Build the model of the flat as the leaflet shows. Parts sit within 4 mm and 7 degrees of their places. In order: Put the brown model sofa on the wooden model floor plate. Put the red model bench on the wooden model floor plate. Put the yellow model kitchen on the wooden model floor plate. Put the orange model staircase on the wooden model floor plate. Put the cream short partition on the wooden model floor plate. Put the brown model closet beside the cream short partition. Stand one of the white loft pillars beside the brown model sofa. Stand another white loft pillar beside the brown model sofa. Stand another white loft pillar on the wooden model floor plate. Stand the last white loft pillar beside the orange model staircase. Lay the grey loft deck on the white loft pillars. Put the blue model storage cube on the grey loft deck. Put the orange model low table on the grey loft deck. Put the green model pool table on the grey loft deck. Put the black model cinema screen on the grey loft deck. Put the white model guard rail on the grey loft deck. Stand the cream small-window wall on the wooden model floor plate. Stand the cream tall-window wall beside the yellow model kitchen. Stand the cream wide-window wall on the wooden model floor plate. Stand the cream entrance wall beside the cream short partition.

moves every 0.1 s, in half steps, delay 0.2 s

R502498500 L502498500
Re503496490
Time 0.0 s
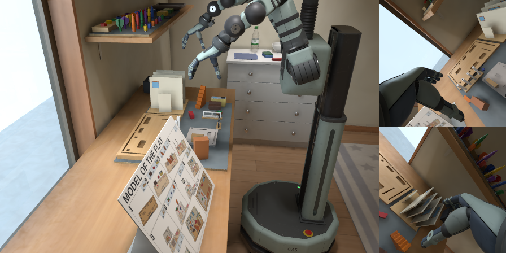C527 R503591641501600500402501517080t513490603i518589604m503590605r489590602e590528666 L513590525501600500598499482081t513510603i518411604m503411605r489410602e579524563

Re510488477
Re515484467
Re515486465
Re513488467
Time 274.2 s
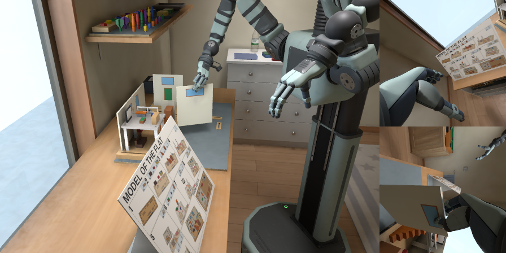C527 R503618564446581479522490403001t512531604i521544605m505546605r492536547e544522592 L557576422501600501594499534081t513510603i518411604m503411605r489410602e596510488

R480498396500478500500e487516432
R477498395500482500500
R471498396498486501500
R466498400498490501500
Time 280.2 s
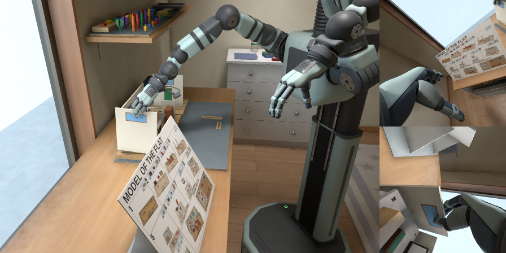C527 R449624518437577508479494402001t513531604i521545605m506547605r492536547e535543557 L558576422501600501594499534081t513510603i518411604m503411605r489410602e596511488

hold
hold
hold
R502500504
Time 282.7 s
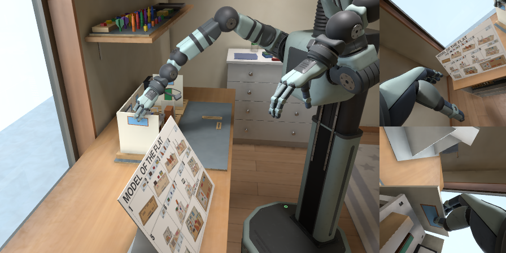C527 R450628518442581509477495403001t513531604i521545606m505546605r492536547e534545557 L558576422501600501594499534081t513510603i518411604m503411605r489410602e596511488

R493508508t501506499i499497499m500497499
R495506507499500503500t501504499m500498499r500499501
R499502507t501504499i499498499r500499502
R503500505t501503499i499498499m500498499
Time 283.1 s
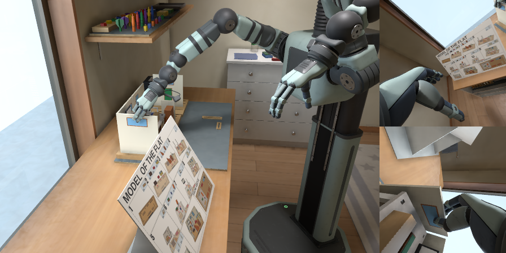C527 R449630519441580508477493403002t513531604i520545606m505547605r492536547e532547558 L558576422501600501594499534081t513510603i518411604m503411605r489410602e596511488

R503500505t500501500i500499500m500499500r500501500
Rt500501500i501500500m500501500r500501498
Rt500499500i500501500
Rm500501500r500500499
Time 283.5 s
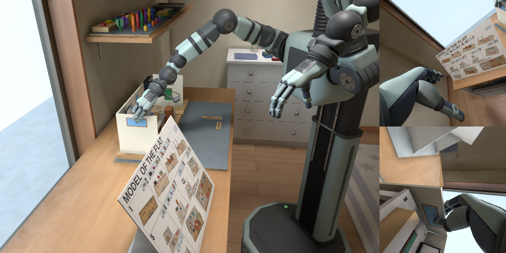C527 R449630520441580508477493403004t512530605i520545606m506547606r492536549e532547558 L558576422501600501594499534081t513510603i518411604m503411605r489410602e596511488

Rt500499500i500502500m500502500
R503498501t500497500i500503500m500503500
Rt500496500i500504500m500504500r500500501
Rt500498500i500505500r500499504
Rr500499504
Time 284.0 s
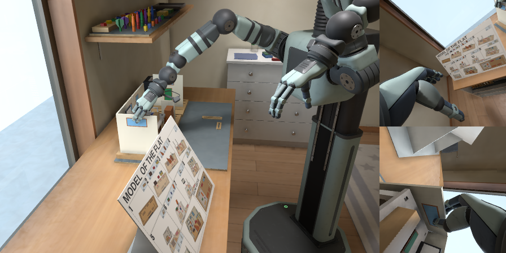C527 R449630520441580508477493403009t512527605i520548606m506550605r492536547e532547558 L558576422501600501594499534081t513510603i518411604m503411605r489410602e596511488

R503496501r500499505
R503486501r500499504
R503474501r500499504
R503462501
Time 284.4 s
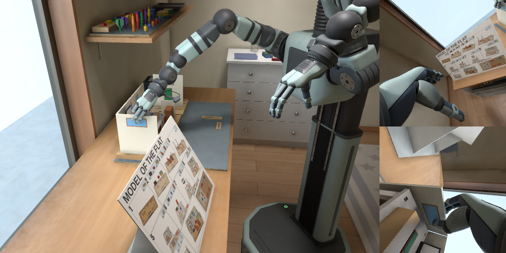C527 R449630520441580508477493403013t512526605i520552606m506552606r492535552e533547558 L558576422501600501594499534081t513510603i518411604m503411605r489410602e596511488

R501456502
R502470504
R501488502
R503498501
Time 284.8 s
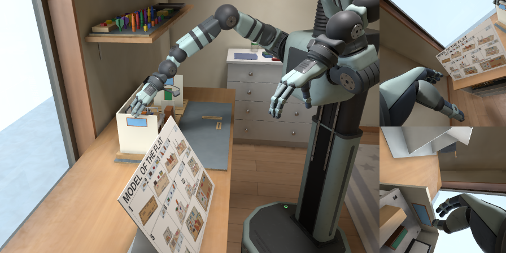C527 R449622520440580508477493403013t512526605i520552606m506552606r492534555e535542559 L558576422501600501594499534081t513510603i518411604m503411605r489410602e596510488

hold
hold
R507490535t500499500i499501500m500501500
R512482571
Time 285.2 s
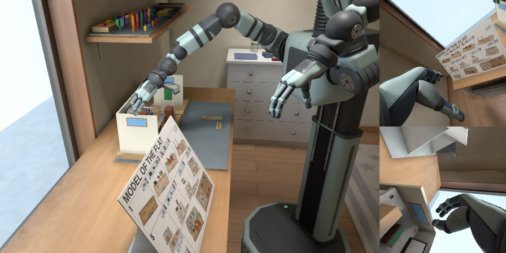C527 R449622520441580508477493403013t512526605i520552606m506552606r492534555e535542559 L557576422501600501594499534081t513510603i518411604m503411605r489410602e596511488

R513478595497500499500
R514476605
R516476609
R518478608
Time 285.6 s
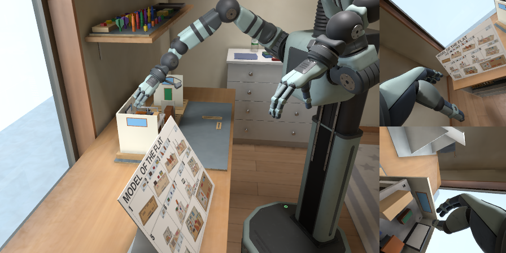C527 R451618535441580508477492403015t512525605i520553606m506553606r492534555e535535569 L558576422501600501594499534081t513510603i518411604m503411605r489410602e596510488

R519480607499500498500
R520484604
R522486608499500498500
R523490610499502498500
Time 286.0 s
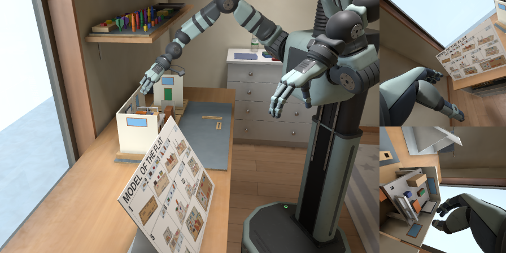C527 R454613559441581507477492403015t512525605i519553606m506553606r492534555e536530582 L558576422501600501594499534081t513510603i518411604m503411605r489410602e596511488

R526500606499504498500
R528510602
R530520597499498498500
R529526595499492498500
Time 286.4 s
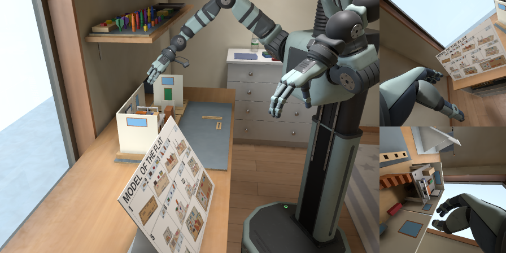C527 R459612582442581507476492403015t512525605i519553606m506553606r492534555e538529596 L558576423501600501594499534081t513510603i518411604m503411605r489410602e596511488

R522520599500488500500
R518510604500486500500
R518504608499490498500
R518504608499494498500
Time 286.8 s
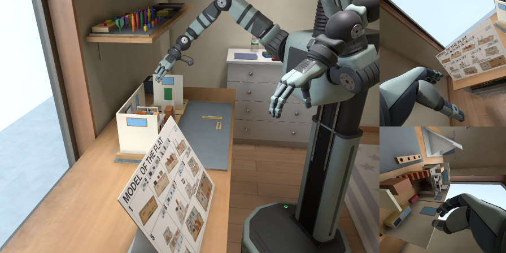C527 R464617604442581503482491402015t512525605i520553606m506553606r492534555e538536613 L557576422501600501594499534081t513510603i518411604m503411605r489410602e596511488

R518504608
R518506605
R518508601
R516512591499500498500
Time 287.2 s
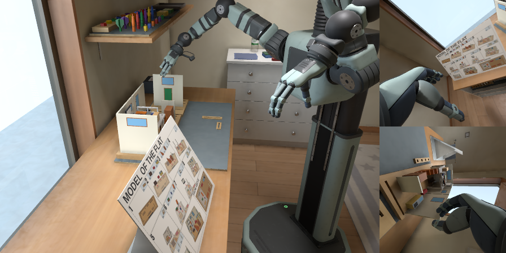C527 R467618628443582500486491401015t512525605i520553606m506553606r492534555e542546630 L558576423501600501594499534081t513510603i518411604m503411605r489410602e596511488

R513516572499502498500
R510514549
R507506521
hold
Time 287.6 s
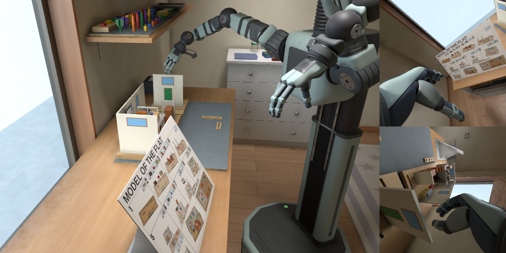C527 R470621646444583500485490402015t512525605i519553606m506553606r492534555e547559642 L558576423501600501594499534081t513510603i518411604m503411605r489410602e596511488

hold
hold
R502498499
hold
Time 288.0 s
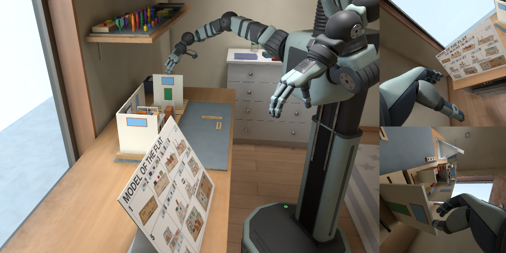C527 R470622648444583500485490402015t512525605i520553606m506553606r492534555e547560642 L558576422501600501594499534081t513510603i518411604m503411605r489410602e596511488

R503506501
R503518501
R502528499
R503530496
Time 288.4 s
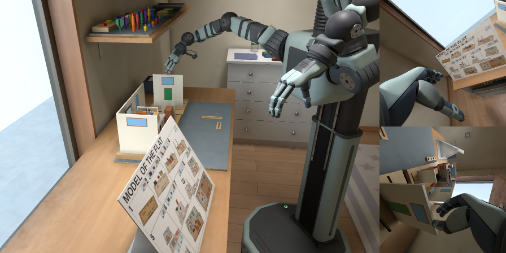C527 R470623648443583500485490402015t512525605i520553606m506553606r492534555e547562643 L558576423501600501594499534081t513510603i518411604m503411605r489410602e596511488

R503524496t500501500i500499500m500499500
R503516496
R504508498
hold
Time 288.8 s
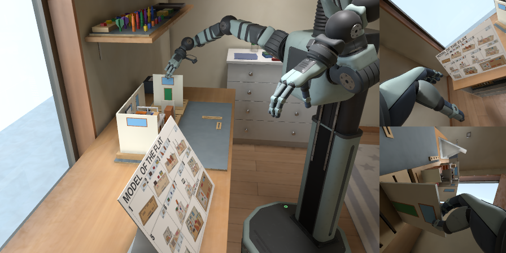C527 R469630648444583500485490402015t512525605i519553606m506553606r492534555e547566643 L557576423501600501594499534081t513510603i518411604m503411605r489410602e596511488

hold
Rt500502500i500497500m500497500
Rt500506500i500494500m500494500
Ri500494500
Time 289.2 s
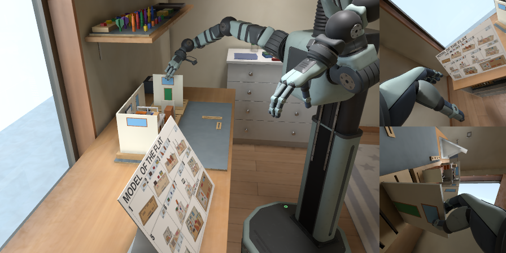C527 R469631648443583500485490402013t512526605i520552606m506551606r492534555e547566643 L558576423501600501594499534081t513510603i518411604m503411605r489410602e596511488

Rt500506500i500495500m499499500
Rt500505500i500500499m499500499
Rt500503500i500498499m500498499
Rt501505498i499494498m500494498
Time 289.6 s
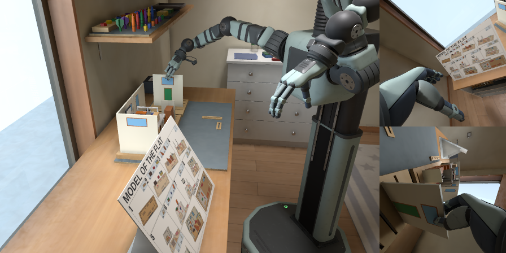C527 R469630648443582500485490402004t512532605i520548606m505549606r492534555e547566643 L558576422501600501594499534081t513510603i518411604m503411605r489410602e596511488

Rt501510496i499490497m500492497r500500498
Rt502514494i498489496m499491496
Rr500500497
hold
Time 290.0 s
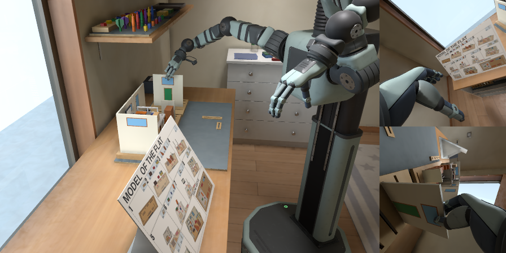C527 R469631648443582500485490402001t513533604i521547606m505547606r492534553e547566643 L557576422501600501594499534081t513510603i518411604m503411605r489410602e596511488

Rr500500498
Rr500500498
R504496498
R502490495r500500498
R502480490
R503466492r500500498
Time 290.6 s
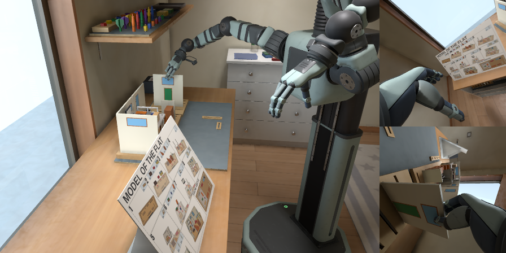C527 R469630648444583500485490402001t513533604i520546606m505547605r492534550e546565643 L557576423501600501594499534081t513510603i518411604m503411605r489410602e596511488

R504458498
R504470500
R504486498t501514494i498492497r500501499
hold
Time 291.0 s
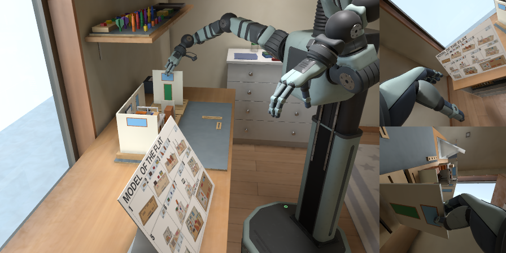C527 R469624647443582500485490402001t512533604i520546605m505547605r492534548e547561642 L558576422501600501594499534081t513510603i518411604m503411605r489410602e596511488

hold
R504498498
Rm500493497r499501499
R505496497
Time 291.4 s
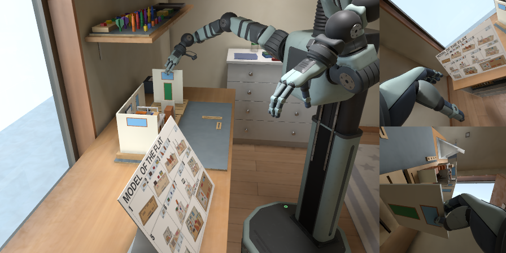C527 R469624647444583500485490402001t512533604i520546605m505547605r492535548e547561642 L557576423501600501594499534081t513510603i518411604m503411605r489410602e596511488

R506496495
hold
hold
hold
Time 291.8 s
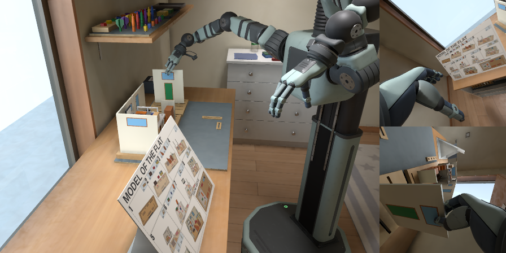C527 R469623647444583500485490402001t512533604i520546605m506547606r491536547e546560642 L558576423501600501594499534081t513510603i518411604m503411605r489410602e596511488

R500486482
R497474463499500503500t502513495m499493497
R495472437498500505500m499494497
R492478419498500505500t502512496i498493498
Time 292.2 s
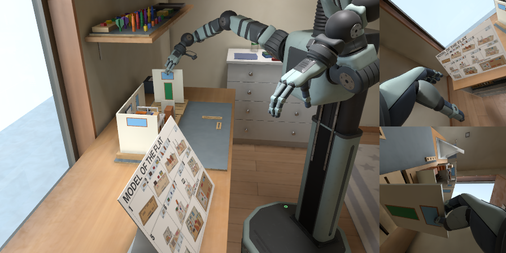C527 R469621643443582500485490402001t512533604i520546605m506547606r491536547e545556639 L557576423501600501594499534081t513510603i518411604m503411605r489410602e596511488

R489486409500502504500
R488492407501502506500e480452443
R488496412499500507500
R492500423498500505500
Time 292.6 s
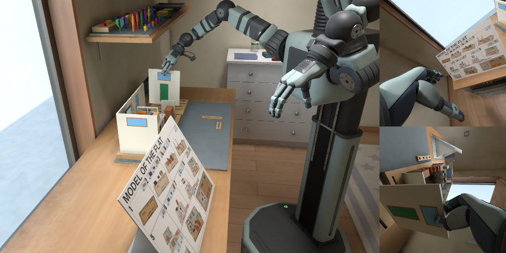C527 R466619624440580500485489402001t512532604i520546606m506547606r491536547e540544626 L557576422501600501594499534081t513510603i518411604m503411605r489410602e596510488

R496510444
R496514462499500503500
R499508480
hold
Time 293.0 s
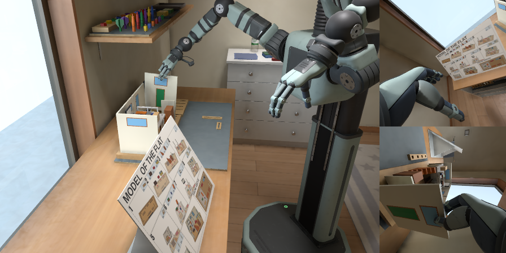C527 R464621612437578500485488402001t512532604i520546606m506547606r491536547e537541619 L557576422501600501594499534081t513510603i518411604m503411605r489410602e596510488

hold
hold
hold
R504498498
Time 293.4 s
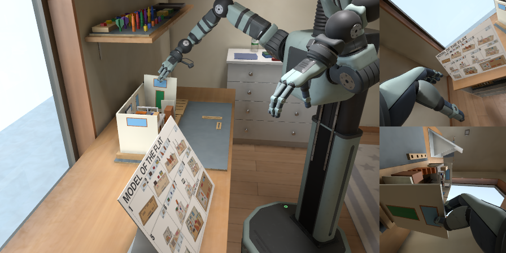C527 R463621611437578500485487402001t512532604i520546606m506547606r491536547e537541619 L558576423501600501594499534081t513510603i518411604m503411605r489410602e596510488

hold
R502502499
R502504499499498498500
R504504498498496496500
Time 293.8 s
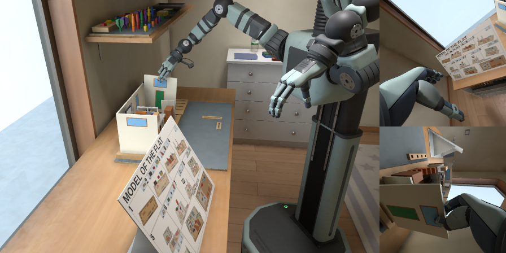C527 R463621611437578500485487402001t512532604i520546606m506547606r491536547e537541619 L557576423501600501594499534081t513510603i518411604m503411605r489410602e596510488

R504504498
R504502498499498498500
hold
hold
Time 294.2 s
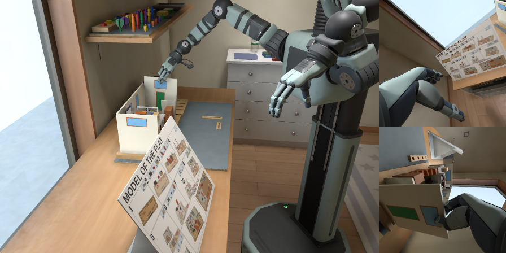C527 R464623611439579497487487402001t512532604i520546606m506547606r491536547e536543620 L557576423501600501594499534081t513510603i518411604m503411605r489410602e596510488

R504500498
R504502498
R502504499
R502502499
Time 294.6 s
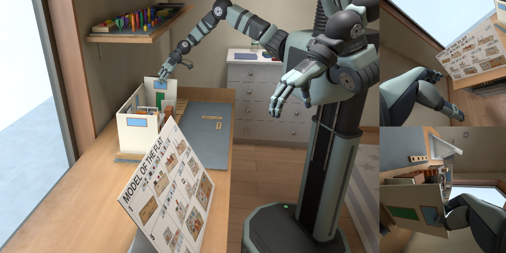C527 R464623611439579497487487402001t512532604i520546606m506547606r491536547e536544620 L558576423501600501594499534081t513510603i518411604m503411605r489410602e596510488

R504502498
R504504498
hold
hold
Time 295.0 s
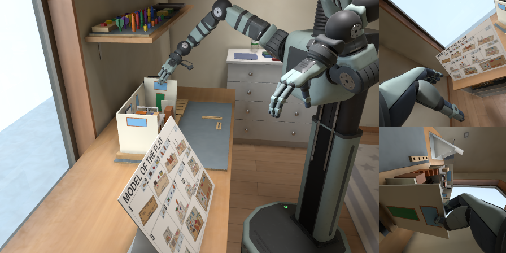C527 R464625611439579497487487402001t512532604i520546606m506547606r491536547e536545620 L557576423501600501594499534081t513510603i518411604m503411605r489410602e596510488

hold
R504500498499500498500
R504500498500500496500
R504500498499500494500
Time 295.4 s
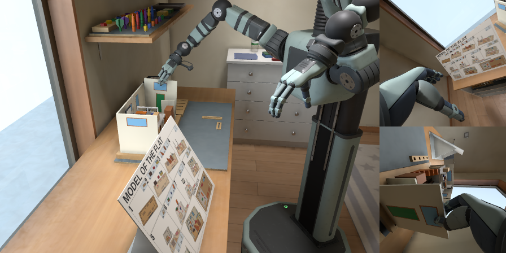C527 R463625611440580497487486402001t512532604i520546606m506547606r491536547e536545620 L557576423501600501594499534081t513510603i518411604m503411605r489410602e596510488

R505500497499500494500
R504502500499500494500
R502502499
R504504498500500496500
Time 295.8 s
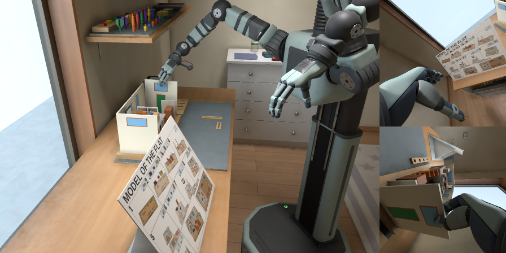C527 R464626610443582497486486402001t512532604i520546606m506547606r491536547e535545620 L557576423501600501594499534081t513510603i518411604m503411605r489410602e596510488

R504504498500500496500
hold
hold
hold
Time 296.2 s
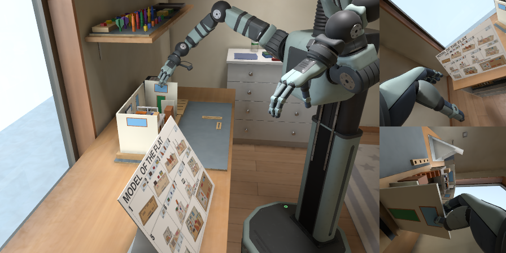C527 R464627610446584496486487402001t512532604i520546606m506547605r491536547e535546620 L557576423501600501594499534081t513510603i518411604m503411605r489410602e596510488

R498502496t502509497i499495498m499496499
R495506496503500501500t502507498m500497499
R494508497504500503500t502506498i500496498m500498499r500500501
R495504494t502505499i500497499r500499502
R499502494t501504499r501499503
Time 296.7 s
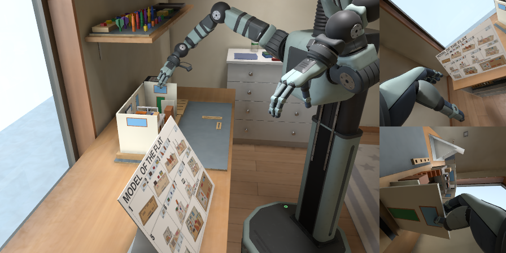C527 R462629610445583497486488402002t512532604i520546606m506547606r491536547e534548620 L557576423501600501594499534081t513510603i518411604m503411605r489410602e596510488

R502500495t501503499i499498499m500499499
R503500496t500501500i500499500m500499500r500501499
Rt500500499i500501500m500500501
Rt500499500m500501500
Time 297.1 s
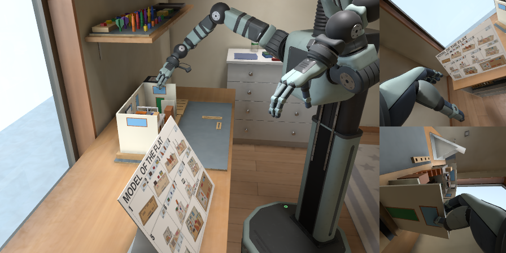C527 R462629609445583498486488402004t512531605i520547606m506548606r492535549e533548619 L558576423501600501594499534081t513510603i518411604m503411605r489410602e596510488

Ri500501500
R504498498501500502500t500499500i500501500m500502499
Rt500497500i500503500m500503500
Rt501496500i500505500m500504500r500499502
Rt501497500r500499504
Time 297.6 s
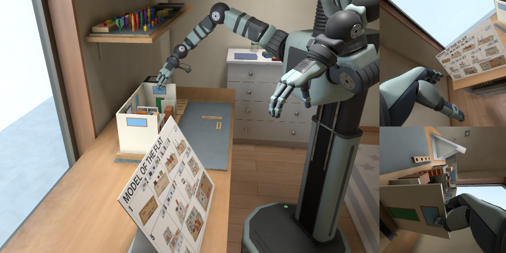C527 R462630609444583498486488402007t512529605i520548606m506550606r491536548e533548619 L557576423501600501594499534081t513510603i518411604m503411605r489410602e596510488

Rr500498505
R502496499r500499504
R502486499r500499503
R504472498i500500499r500500502
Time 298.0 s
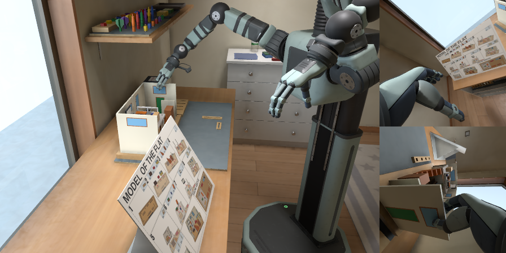C527 R462629609444583498486488402013t513526605i520553606m506553606r491534553e533548619 L557576423501600501594499534081t513510603i518411604m503411605r489410602e596510488

R504460498m499499499r500500502
R504454498
R504468498
hold
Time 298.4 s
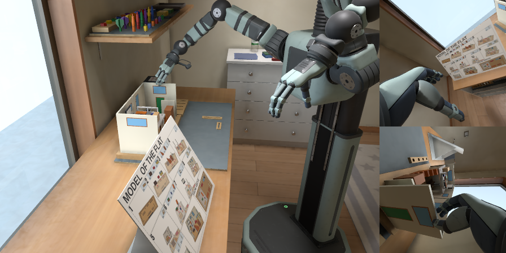C527 R462622609444583498486488402013t513526604i520552605m505552605r491534555e535543618 L558576423501600501594499534081t513510603i518411604m503411605r489410602e596510488

R502498499
hold
hold
hold
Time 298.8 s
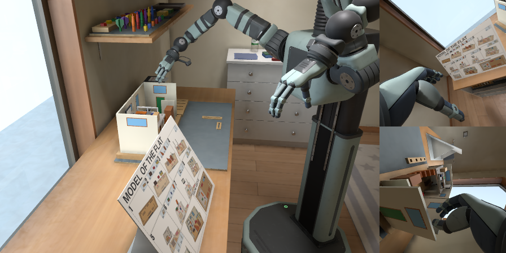C527 R462621609444583498486488402013t513526604i520552605m505552605r491534556e536542618 L557576423501600501594499534081t513510603i518411604m503411605r489410602e596510488

R506502508509502500500t500499500i500501500m500502500
R508510516513502500500
R506522512510502502500t500499500
R505534504
